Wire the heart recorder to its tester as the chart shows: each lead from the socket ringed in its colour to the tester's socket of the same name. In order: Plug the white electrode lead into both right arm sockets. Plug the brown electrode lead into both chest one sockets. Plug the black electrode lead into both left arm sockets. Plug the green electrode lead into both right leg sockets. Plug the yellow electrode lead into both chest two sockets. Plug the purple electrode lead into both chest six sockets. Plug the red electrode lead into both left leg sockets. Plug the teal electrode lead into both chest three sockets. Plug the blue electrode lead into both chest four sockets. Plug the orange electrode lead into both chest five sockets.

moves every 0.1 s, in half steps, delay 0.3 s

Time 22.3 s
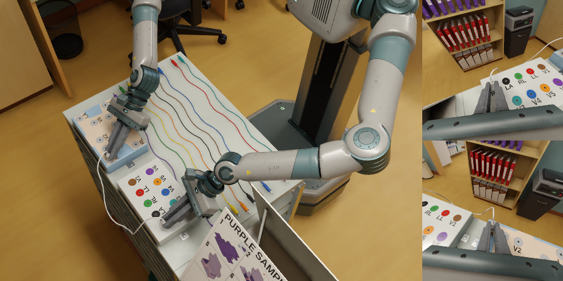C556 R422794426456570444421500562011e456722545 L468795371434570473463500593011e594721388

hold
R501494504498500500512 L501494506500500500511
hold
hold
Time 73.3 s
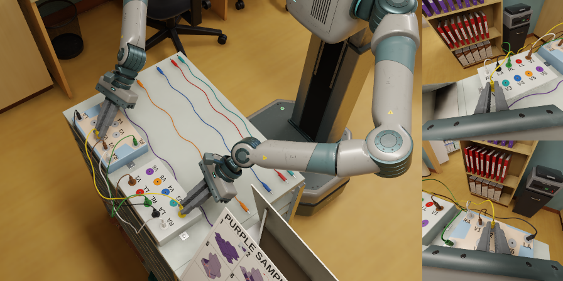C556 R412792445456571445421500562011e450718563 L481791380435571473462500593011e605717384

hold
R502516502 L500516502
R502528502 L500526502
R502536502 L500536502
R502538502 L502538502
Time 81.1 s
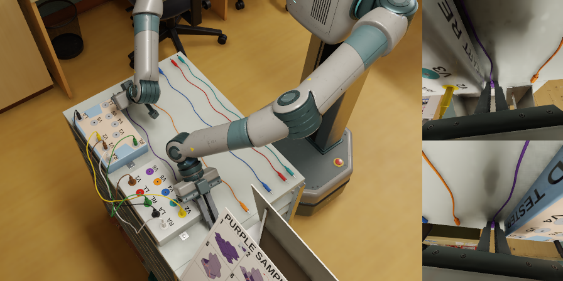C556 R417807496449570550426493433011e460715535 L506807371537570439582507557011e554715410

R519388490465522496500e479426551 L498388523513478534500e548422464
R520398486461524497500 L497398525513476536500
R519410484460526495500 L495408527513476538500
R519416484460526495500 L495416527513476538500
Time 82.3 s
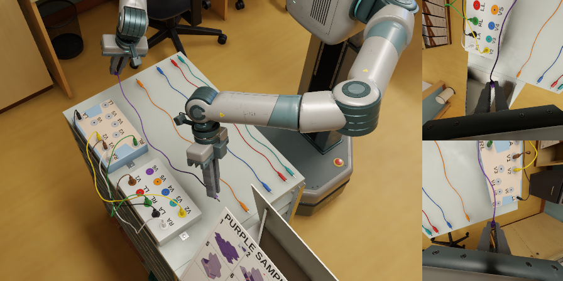C556 R424765489464592516408469475011e451689563 L503765381508592462546530583011e581688393

R476446480459524498500 L453448531514476540500e517496495
R465452478459524498500 L442452529514476540500e507504497
R450460475459524498500 L426458530513476538500e492508501
R436468471459526498500 L414466530513476538500e475512507
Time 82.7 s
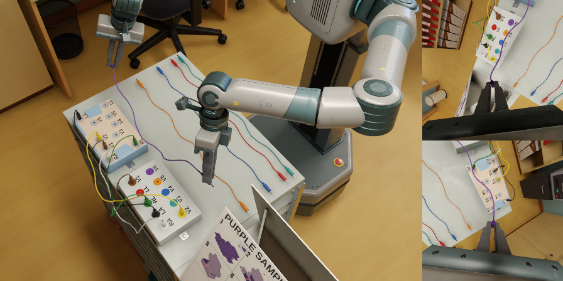C556 R423755486467595498405467498011e450685573 L499754386491595470526532591011e588684391

R421478468459526498500 L398478531514476540500e459516512
R414488463459526498500 L387490536514476540500e450524515
R420502462457526498500 L387504539512476541500e450534515
R434516462457526498500 L397516548512476541500e452538515
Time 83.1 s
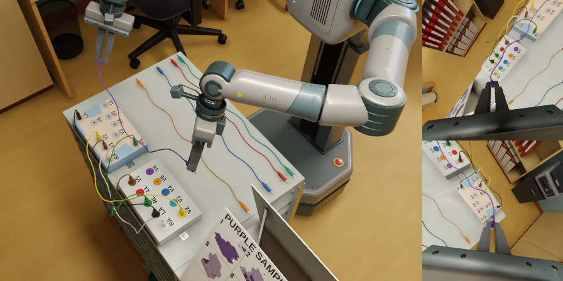C556 R415748482468593480406471519011e449687580 L487747391474593475505528596011e588684391

R460538463457526498500 L415538559512476541500
R488556459459524500500 L436556569512478541500
R523578461461522499500 L462578578511480539500
R546594463465520498500 L483594581511482535500
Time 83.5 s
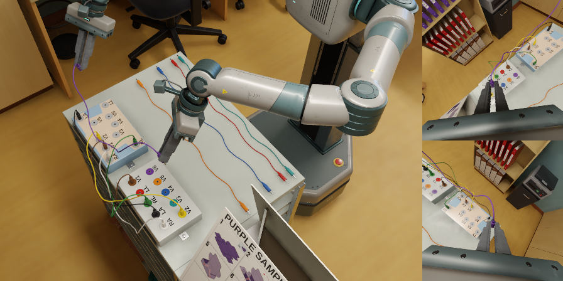C556 R401748475465586464410481540011e448693582 L468747397457587476485519597011e580688393

R554606463469518498500e501580504 L491606573509482529500
R546612463473514499500 L491614561509486525500
R522616465482510499500 L484618532507490517500e480596514
R499614474 L479614506e483584515
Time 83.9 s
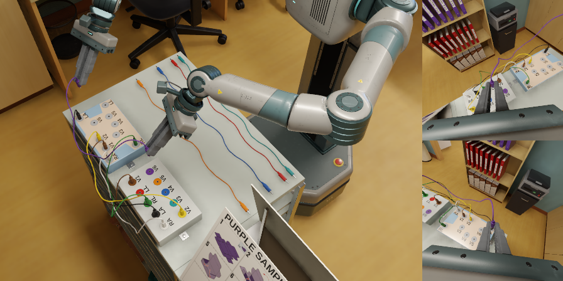C556 R401760469460577451417492556011e447704586 L459759409441577475470508595011e577700394

R490590481 L483588495e483560515
R493560493 L493560495e492540510
R502532500 L502532498
R505518503 L504518501
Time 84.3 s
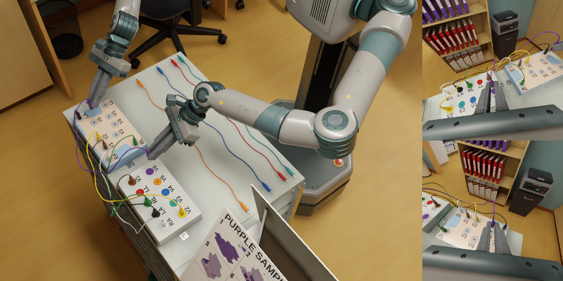C556 R406780463457571444421500562011e448718584 L456779416435571474463500593011e574716395

L504508501
R502506500 L502506500
hold
hold
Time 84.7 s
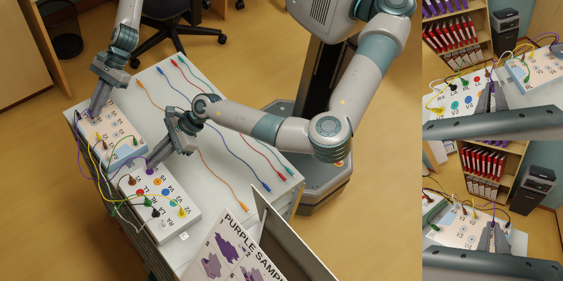C556 R405788462456571444421500562011e449723582 L455788415435571474463499593011e574721396

hold
hold
hold
R501502504 L502502502
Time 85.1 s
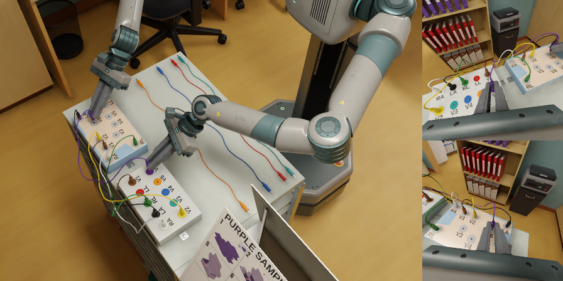C556 R405789461456571444421500562011e449724582 L455789415435571474463499593011e574722396

R501506504 L502508502
R501510504 L502512502
R500512502 L502514502
R502512502 L504514501
R502512502 L504514501
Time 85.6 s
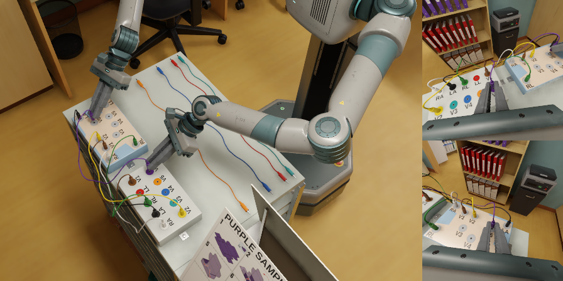C556 R405790462456571444421500562011e449724582 L455790415435571474463500593011e574722397

R504508501
R502506502 L502506502
hold
hold
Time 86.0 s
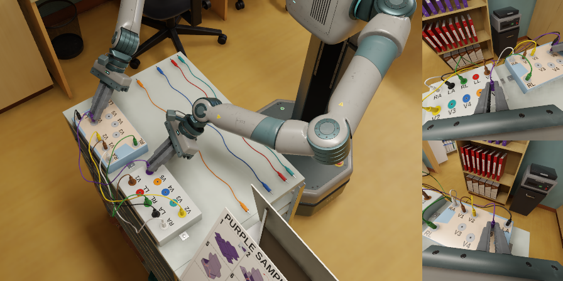C556 R405792462456570444421500562011e449725582 L455792415434571474463500593011e574724397

R502516502 L502516502
R502526502 L502526502
R502536502 L502536502
R502536502e504514487 L502536502
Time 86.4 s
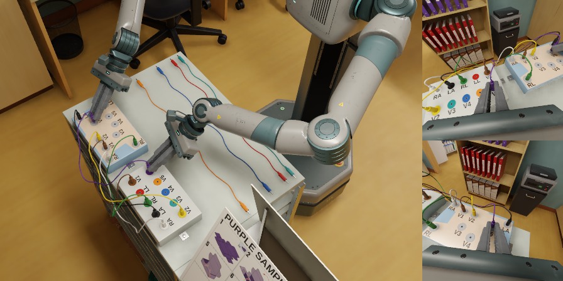C556 R405792462456570444421500562011e449726582 L455792415434571474463500593011e574724397

R502536502e501506486 L502536502
Re502506487
hold
R502524502
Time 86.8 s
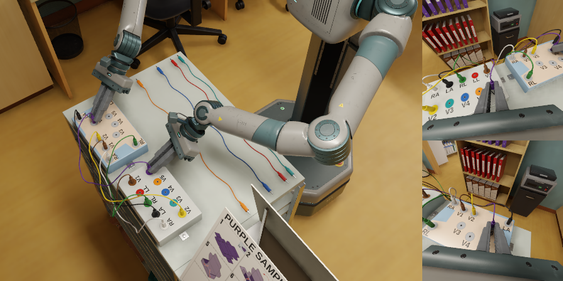C556 R405795462455569443421500562011e450728582 L455795415433569473463500593011e574727397

R502516502 L502516502
R502506502 L502506502
R502500502 L502500502e496484499
R502496502 L502496502e496482499
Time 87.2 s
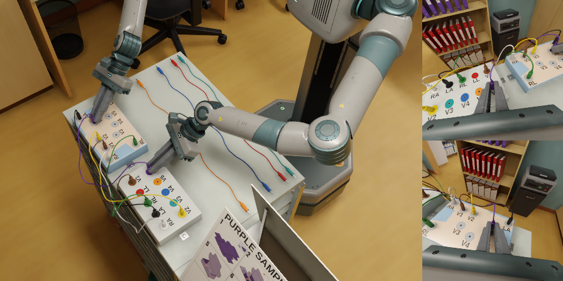C556 R405795462455569443421500562011e450728581 L455795415433569473463500593011e574728398

R502494502
hold
hold
hold
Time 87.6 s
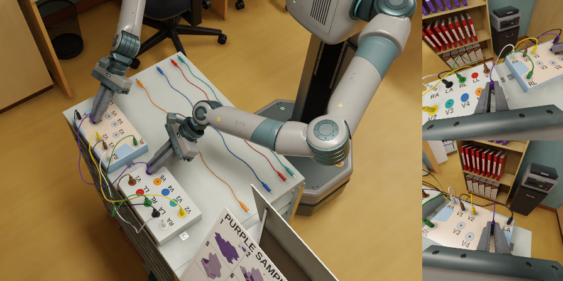C556 R405795462456570444421500562011e449727581 L455795415434571474463499593011e574726397

L504494501
L505494503
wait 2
L504496501
hold
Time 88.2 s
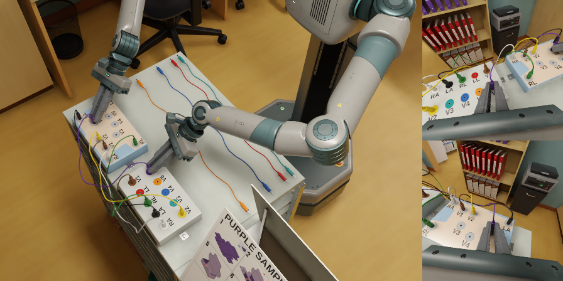C556 R405795462457571444421500562011e449727581 L455795415435571474463500593011e573725397

hold
hold
R502494502500500500511 L504496501500500500511
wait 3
R504502501
R513482514502498502500 L516480507499502496500
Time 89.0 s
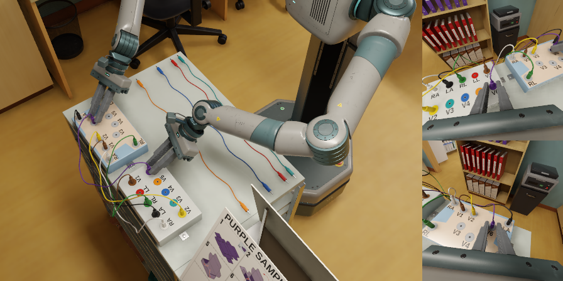C556 R405794462457571444421500562022e449726581 L455794415435571474463499593022e574725397

R526458530506496501500 L537454515497504493500
R544430551514490501500 L563426523495510487500
R561416564524486500500 L585416529494514479500e526418477
R570422570533480500500 L593422529492520471500e527408479
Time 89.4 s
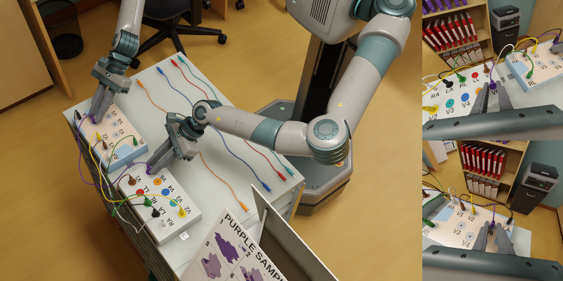C556 R405794462457571445421500562022e449726582 L455794416435572474463500593022e574724397

R576438567538476499500e496450513 L595438527491522463500e516408489
R577456561542474498500e496426503 L590456524490524459500e507418497
R574468557544474498500 L586468523488526457500
R571474554544474498500 L583476521488526457500
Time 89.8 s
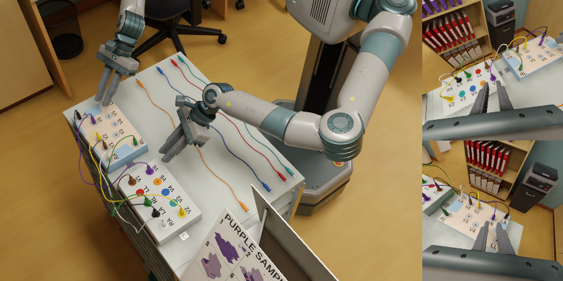C556 R413782472460577450417493555022e448716590 L467781420441577476470507595022e579712393

R573478551544474498500 L581480519490526457500
R572482549544474498500 L581484519490526457500
R572486549545474500500 L579488518490526457500
R570490550545474500500e502460459 L580492515488526457500
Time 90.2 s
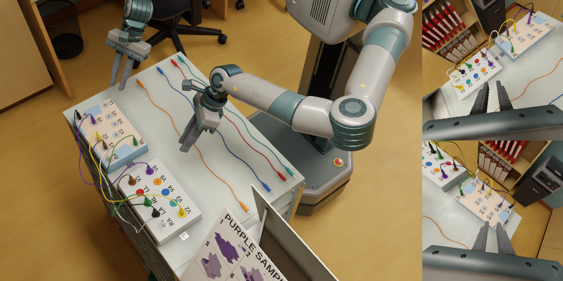C556 R426775482467587464410481539022e448704590 L482775424456587478488518597022e581699392

R569494552545476500500e504462455 L580494513488524457500
R567498553544476498500e504468455 L584498513488524457500
R565502555544474498500e505472452 L584502513490524457500
R566506557544474498500e505480452 L585508510490526457500
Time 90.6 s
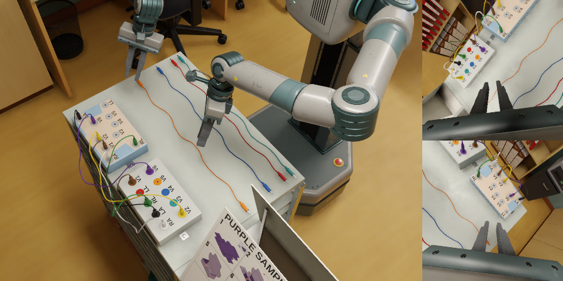C556 R437773490471594483405474519022e448697586 L495773427475594477508525596022e580692393

R564510557543474500500 L585510506490526459500
R562514560543474500500 L587514506488526459500e478490514
R560518562543476500500 L588518504488524459500e474496515
R559522562545476500500 L588522504488524459500e472500515
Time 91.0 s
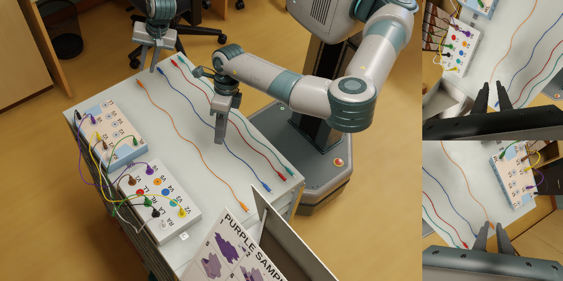C556 R448773500473596503404473498022e449692579 L509773428495596473529527592022e577687395

R557526565545476500500 L590526501488524459500
R555530565542474498500 L589530499488526459500
R553532567542474498500 L591534497488526459500
R549538568542474498500e511522439 L590538493488524457500
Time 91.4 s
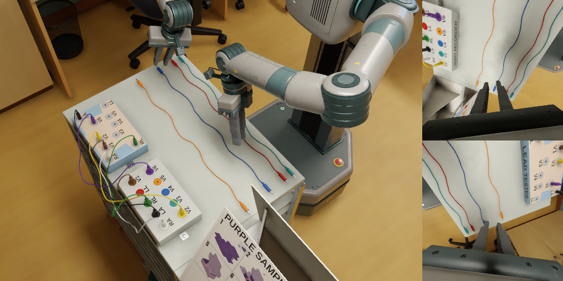C556 R459776510470593522406476477022e449691571 L524776429513593466548524584022e574686397

R543544567543476500500e515508430 L590544489488524457500
R525558569541476500500e516520434 L583558478488524459500
R507572570539478501500e511538449 L577574467491524463500
R491574563533482500500 L562576462492520469500
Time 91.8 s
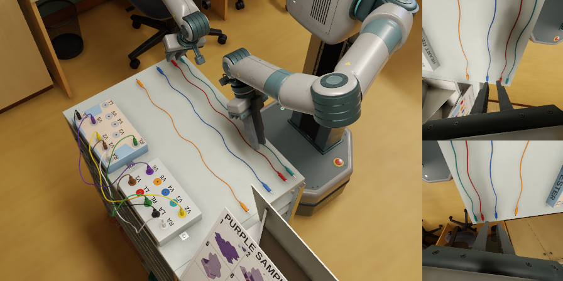C556 R468782521466585540411485457022e451693562 L539782428529585456566516574022e570689399

R481568550524486500500 L544568463494514477500
R484546532514490499500 L526544475495508487500
hold
R499506506502498500500 L506506497500502498500
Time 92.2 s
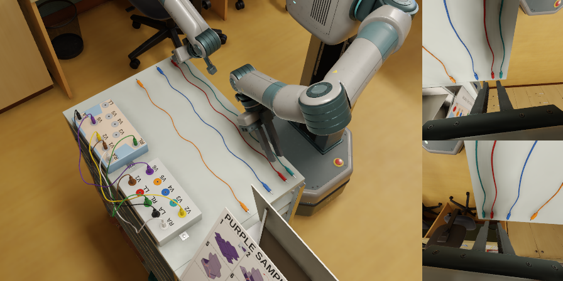C556 R470794532460574554418496443022e453699553 L552794423540575447577504563022e566699400

hold
hold
hold
hold
